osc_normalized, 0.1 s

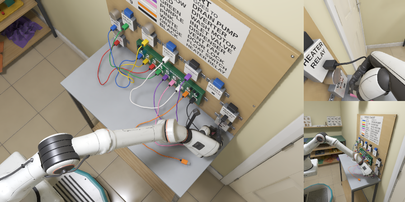R 826 -374 71, 72 7 -69, -9 -98 -19, 0, tips 18 58 175, 26 71 176, 9 64 89, -14 61 79, -31 60 72. Base. Camera 362 -459 1368, 27 27 -92, 69 -72 -1

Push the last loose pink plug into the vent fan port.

[-0.010, 0.000, 0.002, 0.000, 0.000, 0.000, 1.00, 0.000, 0.000, 0.000, 0.000, 0.000, 0.000, 0.000, 0.000, 0.000, 0.000, 0.000, 0.000, 0.000, 0.000, 0.000, 0.000, 0.000, 0.000]
